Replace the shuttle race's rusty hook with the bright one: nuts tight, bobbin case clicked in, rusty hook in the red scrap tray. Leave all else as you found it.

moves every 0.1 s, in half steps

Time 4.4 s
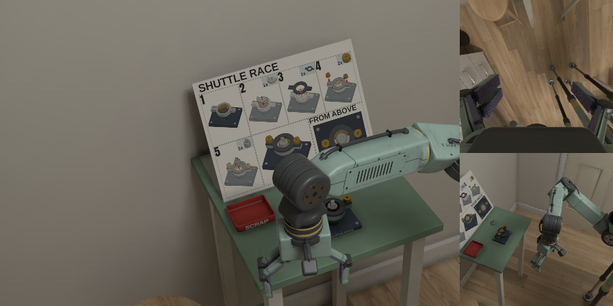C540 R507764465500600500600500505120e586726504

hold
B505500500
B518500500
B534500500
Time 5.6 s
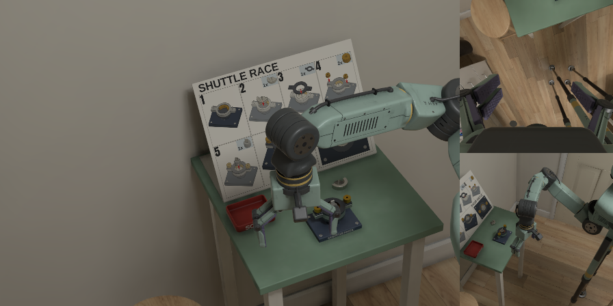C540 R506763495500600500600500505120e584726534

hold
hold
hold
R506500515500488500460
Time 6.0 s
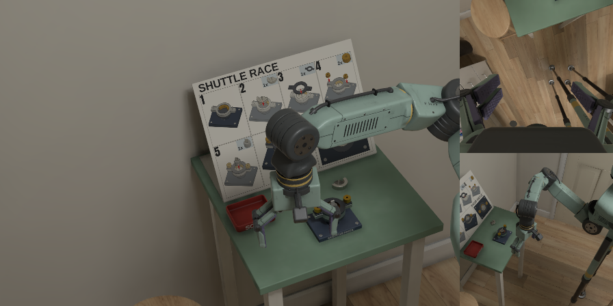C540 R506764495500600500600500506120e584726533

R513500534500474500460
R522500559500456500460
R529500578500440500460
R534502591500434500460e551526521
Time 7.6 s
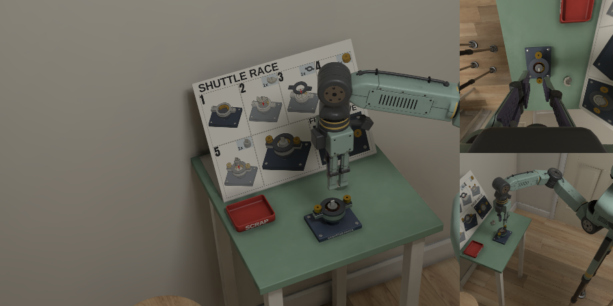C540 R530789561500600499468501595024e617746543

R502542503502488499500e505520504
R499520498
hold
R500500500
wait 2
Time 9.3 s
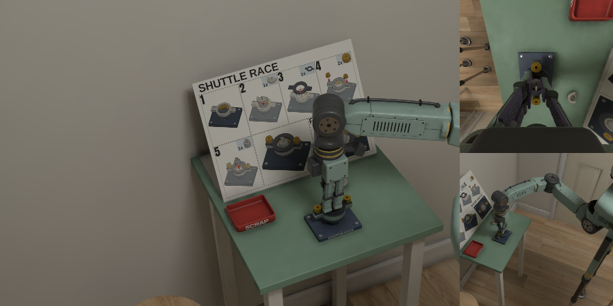C540 R528807561500600500466500594014e616756545

hold
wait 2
R500500500500500500486
hold
hold
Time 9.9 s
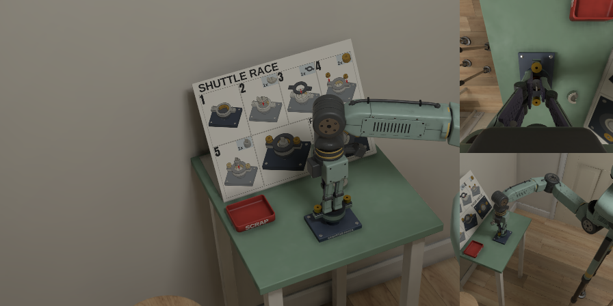C540 R528807561500600500466500594010e616756545

hold
hold
hold
hold
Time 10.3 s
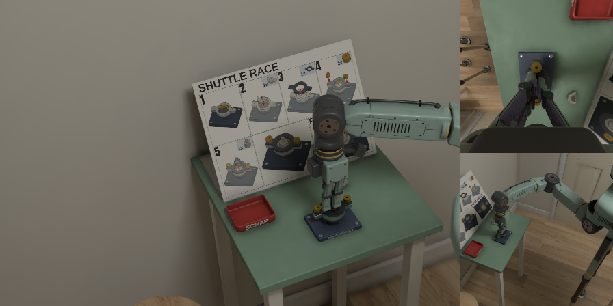C540 R528807561500600500466500594002e616756545

hold
R500496500
R500490500
R500482500
R499480498
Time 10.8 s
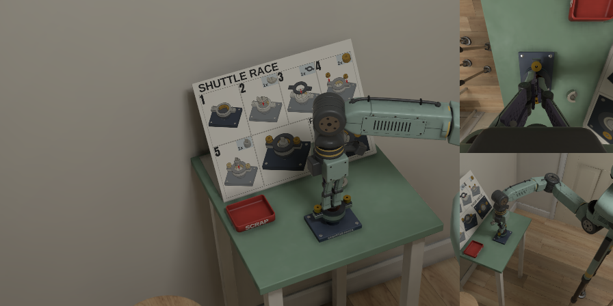C540 R528805561500600500466500594002e616755545

R500488500500500500500
hold
R500498500
hold
hold
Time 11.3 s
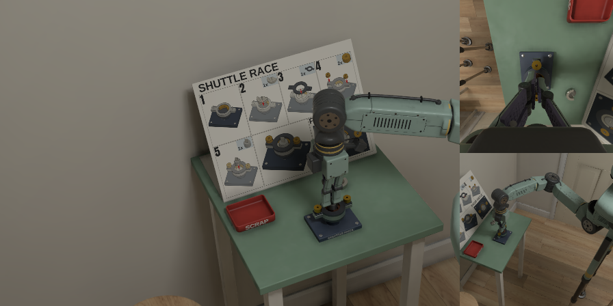C540 R528803561500600500466500594002e616755545

R500490507500504500500
R497480518500512500500
R490484535500534500500
R487494554500558500500e477488500
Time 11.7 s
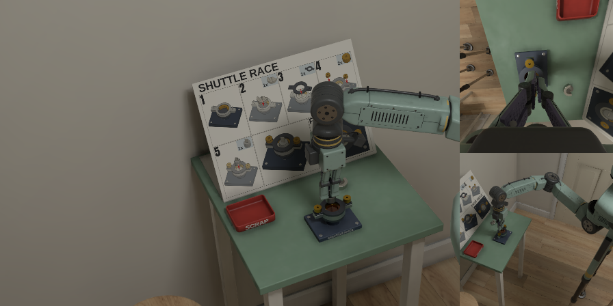C540 R527800565500600500478500598002e614753545

R486506561500574500500e472488500
R486512561501584502500
R489528553503586501500
R490542543502580499500
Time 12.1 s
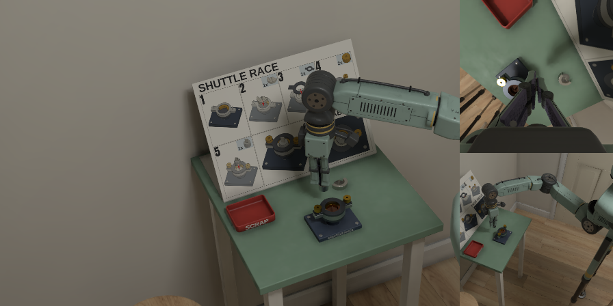C540 R524803578500600500537500593002e608753545

R494552529500560500500e488520502
R496552514501534502500e501518502
R500544504503516501500
R501534502
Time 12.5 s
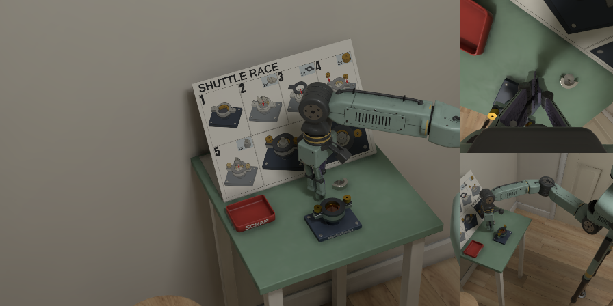C540 R523814582500600500564500576002e606758546

R500522500500500500500
R500512500
R500506500
R500502500500500500510
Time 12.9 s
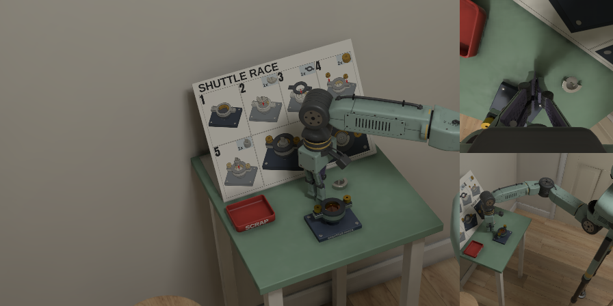C540 R523818582500600500565500576002e606760546

R500500500500500500508
hold
hold
hold
hold
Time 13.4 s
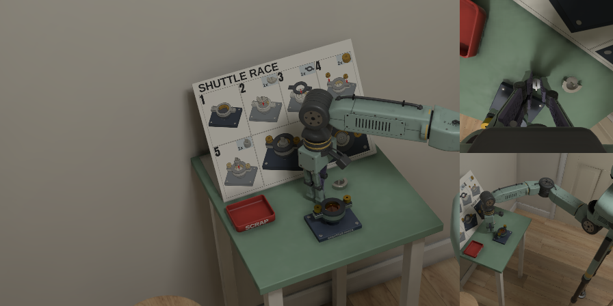C540 R523818582500600500565500576014e606760546

R500482500
R500464500500502500510
R501458497500512500500
R504460495500528500500e499472498
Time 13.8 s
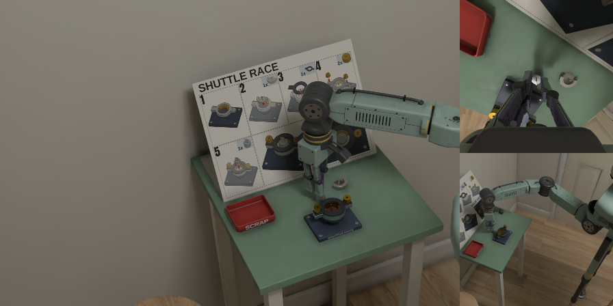C540 R523812582500600500567500574018e606757546

R508460493500554500500e505470497
R510462490498576501500e510474497
R515466482498586501500e519476496
R519472477500590500500e525476495
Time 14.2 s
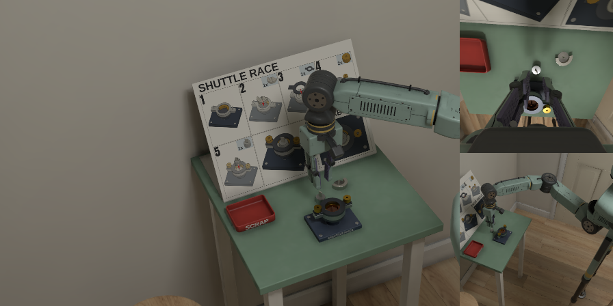C540 R525804580499600500595500531024e609751545

R524478473500594500500e531476494
R525486472497594499500e531480494
R527490471497592499500e533480493
R528494468500594500500e536480491
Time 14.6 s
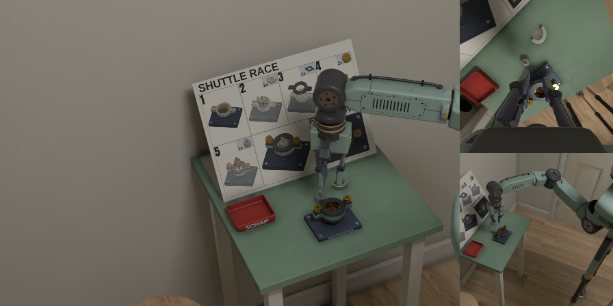C540 R531800573500600500593500462024e616746543

R528498468500594500500e538482490
R527502471498592501500e533480490
R524510473498592501500e529482490
R521516476497586499500e523486492
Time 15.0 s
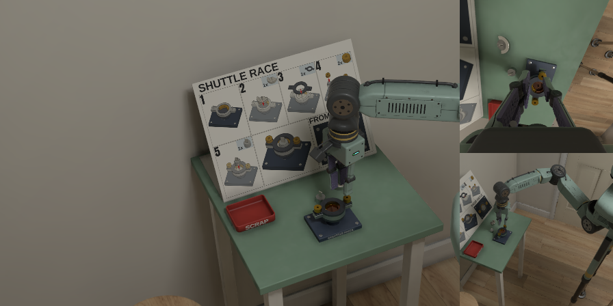C540 R536800567500600501546501411024e624742541

R511524487497564499500e513494495
R504530495500540500500
R500526500500520500500
R500516500
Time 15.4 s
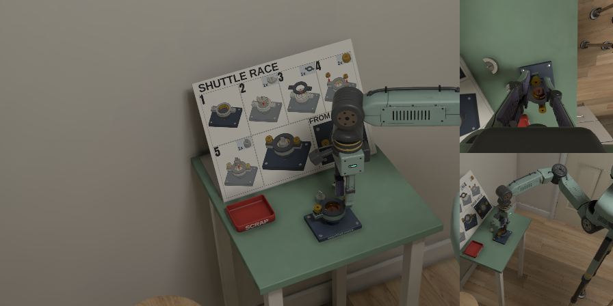C540 R538806565500600500513500401024e625742541

hold
R500502500
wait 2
R500500500500500500484
hold
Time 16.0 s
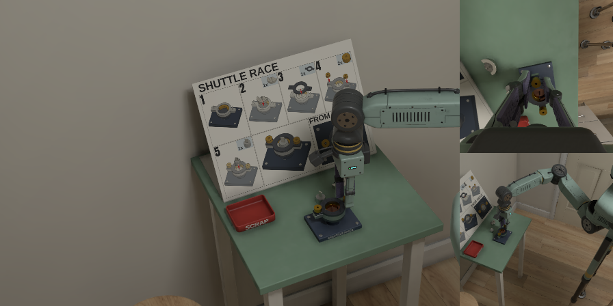C540 R538807565500600500513500401024e625742541

hold
hold
hold
hold
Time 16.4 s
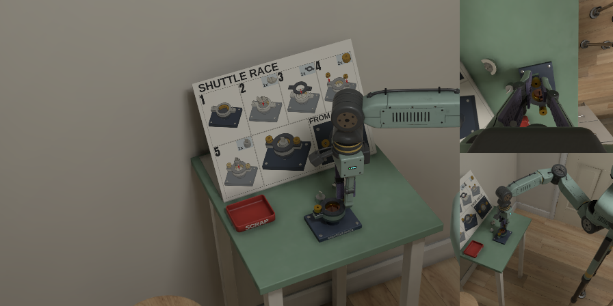C540 R538807565500600500513500401016e625742541

R500500500500494500500
R500500500500454500500
R500500500500412500500e505518504
R500500500500394500500
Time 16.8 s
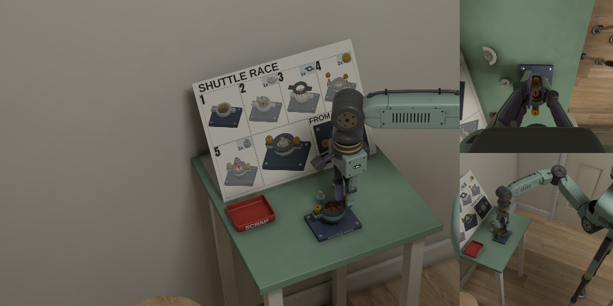C540 R538807565500600500545500411015e625745541

R500500500500388500500e500518504
R498500501500390500500
R498500501500390500500e500520504
R498500501500390500500
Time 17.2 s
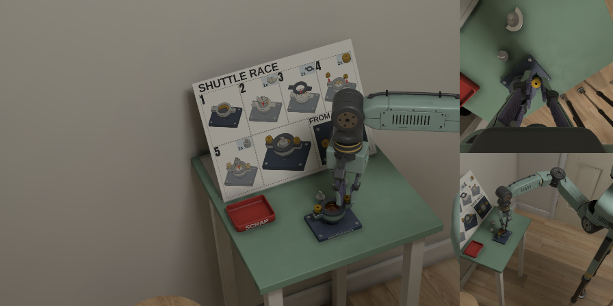C540 R538807565500600500597500475015e625749542

R498500501500392500500e504518502
R497500499500390500500
R497500499500388500500e501514502
R499500498500386500500
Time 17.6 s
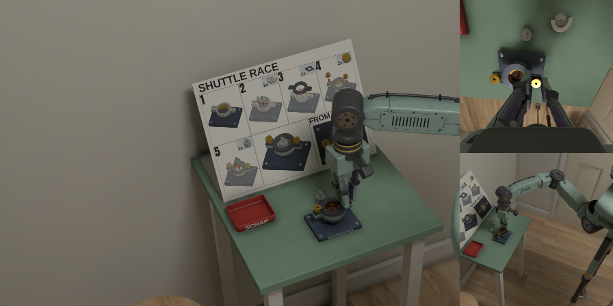C540 R538807565500600500584500554015e625753543

R499500498500388500500e501512502
R499500498500390500500
R499500498500390500500e501512502
R499500498500388500500
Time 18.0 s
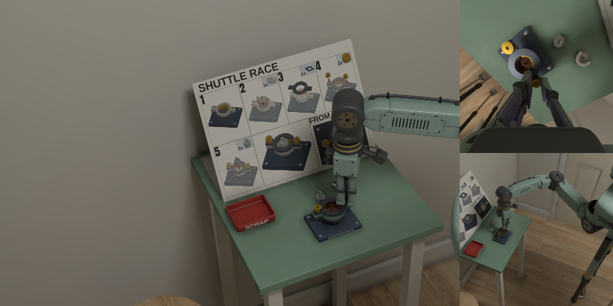C540 R538807565500600500516500599015e625756544

R499500498500388500500e497510502
R499500498500390500500
R499500498500390500500e497512502
R499500498500390500500e498506501
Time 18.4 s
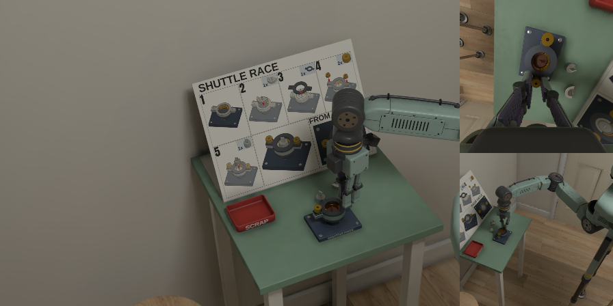C540 R538807565500600500437500578015e625759544

R499500498500390500500
R499500498500390500500e498508501
R499500498500390500500
R499500498500390500500e498508501
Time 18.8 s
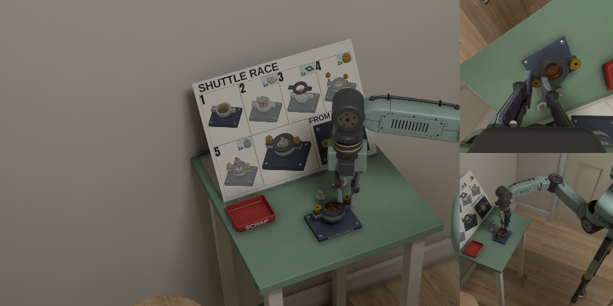C540 R538807565500600500400500506015e625760544

R500500500500388500500
R500500500500390500500e498508501
R500500500500396500500
R500500500500424500500e500502500
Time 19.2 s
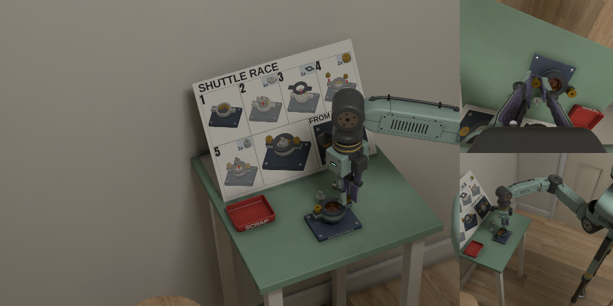C540 R538807565500600500428500431015e624762544

R500500500500458500510
R500500500500478500508
hold
R500502500500498500500
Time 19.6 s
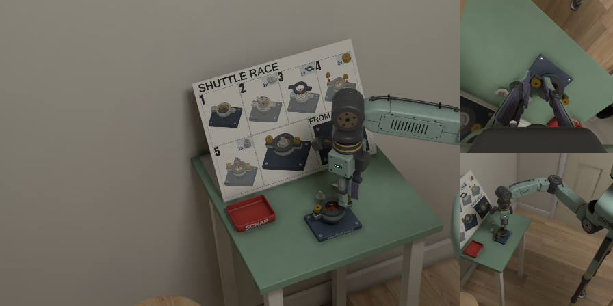C540 R538807565500600500444500417023e624762544

hold
R500500500
hold
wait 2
R500500500500546500500e502492499
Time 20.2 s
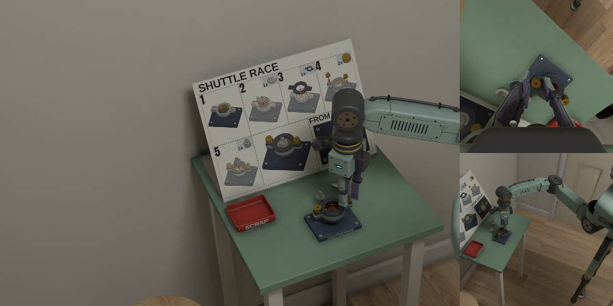C540 R538807565500600500444500417023e624762544

R500500500500592500500
R500500500500608500500
R500500500500612500500e502492499
R500500500500608500500
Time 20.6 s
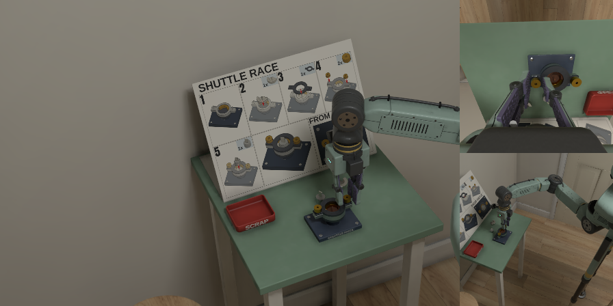C540 R538807565500600500402500478023e625761544

R500500500500610500500e502488499
R500500500500610500500
R500500500500608500500e503488498
R500500500500612500500
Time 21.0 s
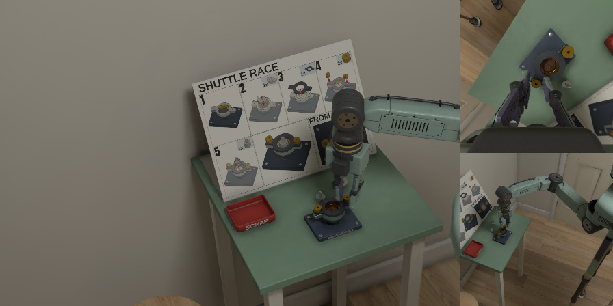C540 R538807565500600500418500557023e625759544

R500500500500614500500
R500500500498610501500e503488498
R500500500498612501500
R500498500500610500500
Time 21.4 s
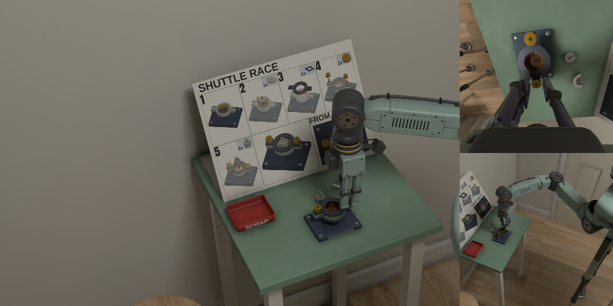C540 R538807565500600500488500599023e625757544

R500500500500612500500e499484498
R500500500500612500500
R500500500500610500500
R500500500498610501500e501484497
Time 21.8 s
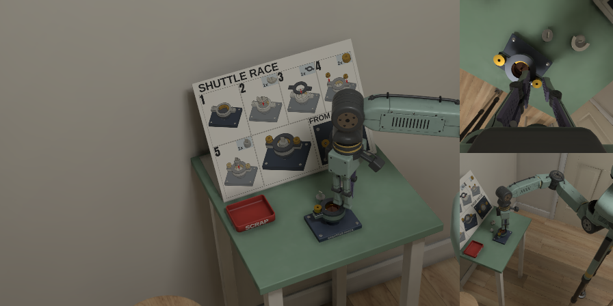C540 R538807565500600500566500576023e625754543

R500500500498612501500
R502498499500610500500
R502500499500612500500e501484497
R501500502500612500500
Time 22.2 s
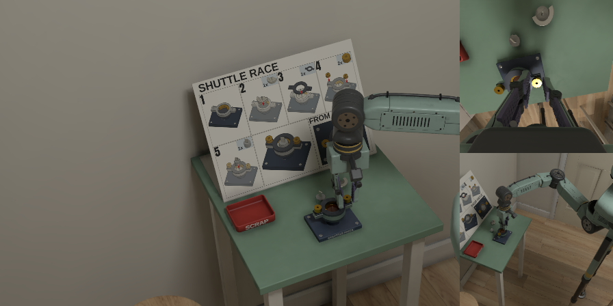C540 R538807565500600500600500502023e626751543

R500500500500612500500e500480496
R500502500498610501500
R500500500498610501500e501478495
R500498500500612500500
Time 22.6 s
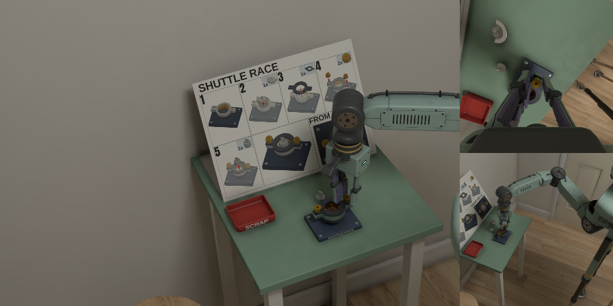C540 R538807565500600500568500427023e626747542

R500498500500604500500
R498500501500576500500e498484497
R500500500500544500484
R500500500500520500500
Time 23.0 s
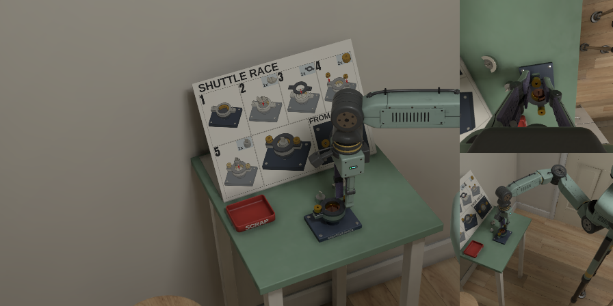C540 R538807565500600500516500401023e625743541

R500500500500508500500
hold
R500500500
hold
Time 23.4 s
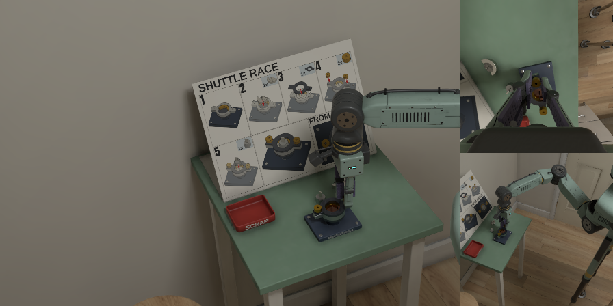C540 R538807565500600500513500401016e625743541

hold
hold
hold
R500500500500454500500
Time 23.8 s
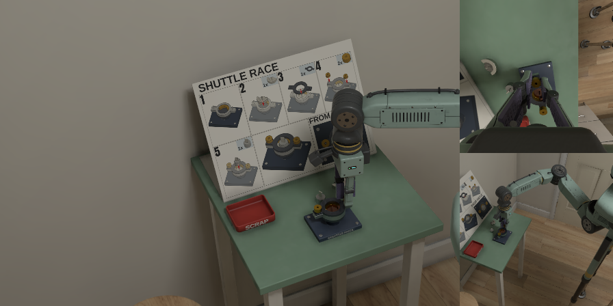C540 R538807565500600500517500401015e625743541

R500500500500406500500e502518503
R500500500500390500500
R500500500500388500500e500518504
R500500500500388500500
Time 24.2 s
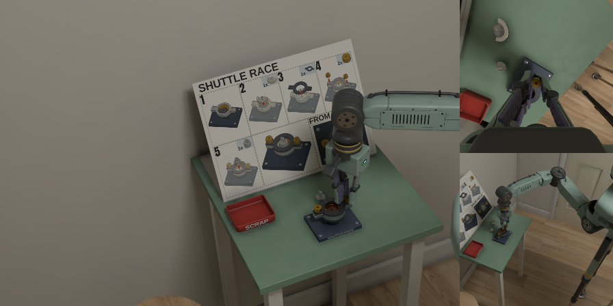C540 R538807565500600500584500446015e625747542

R500500500500392500500e502518503
R498500501500390500500
R498500501500390500500e498516504
R498500501501388502500
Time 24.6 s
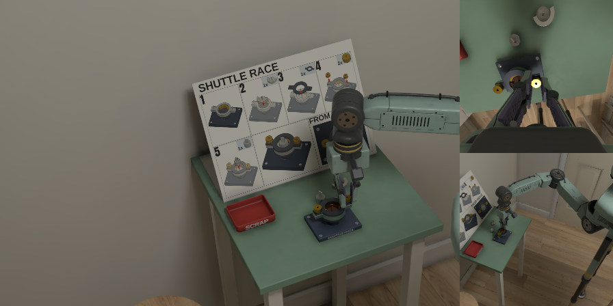C540 R538807565500600500597500525015e625751543

R498500501501388502500e499514503
R497500499500388500500
R497500499500390500500e501514502
R497500499500388500500
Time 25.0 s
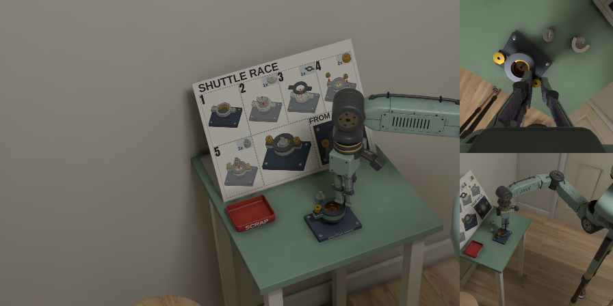C540 R538807565500600500546500589015e626755543

R497500499500390500500e501514502
R499500498500388500500
R499500498500390500500e498506501
R499500498500388500500
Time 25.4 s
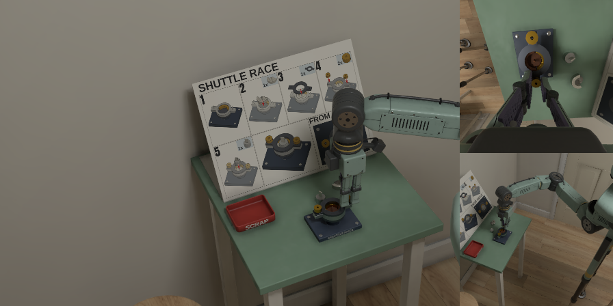C540 R538807565500600500464500593015e625757544

R499500498500392500500e497512502
R499500498500390500500e498506501
R499502498500388500500
R499502498500388500500e498508501
